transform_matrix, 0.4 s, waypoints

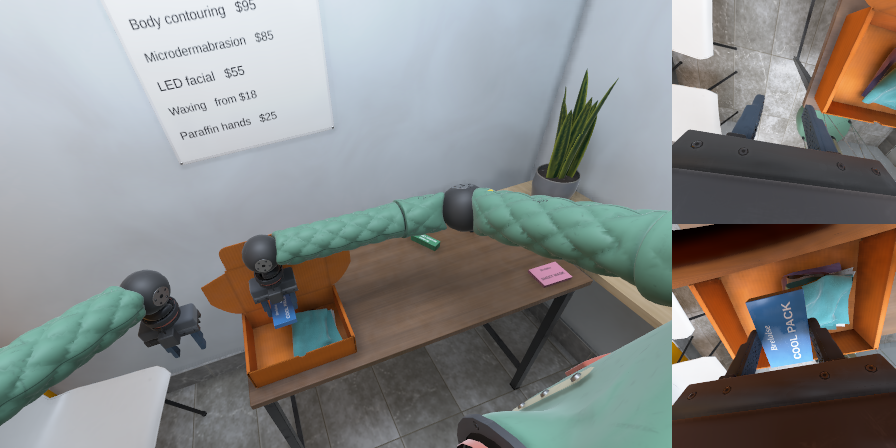R 664 263 152, 0 0 -100, -8 -100 0, 59. L 622 494 195, 0 0 -100, -9 -100 0, 50. Base. Camera 100 245 856, 74 -22 -64, -37 -92 -12
right matrix: 0.996 -0.084 -0.004 0.664 -0.084 -0.996 -0.001 0.263 -0.004 0.002 -1.000 0.152; gripper: 0.059
left matrix: 0.996 -0.088 -0.001 0.622 -0.088 -0.996 -0.004 0.494 0.000 0.004 -1.000 0.195; gripper: 0.050
base: 0.000 0.000 0.000

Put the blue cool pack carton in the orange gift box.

right matrix: 0.997 -0.083 0.001 0.681 -0.083 -0.997 0.003 0.310 0.000 -0.003 -1.000 0.118; gripper: 0.057
left matrix: 0.997 -0.083 -0.002 0.622 -0.083 -0.997 -0.002 0.493 -0.001 0.002 -1.000 0.196
